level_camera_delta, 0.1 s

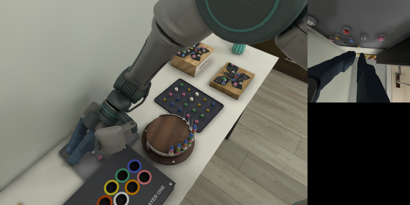R -215 521 231, -64 51 -58, 60 -14 -79, 10. Base. Camera 565, 0 78 63, 100 0 0

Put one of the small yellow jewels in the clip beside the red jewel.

R496508496500490500500 B500500500
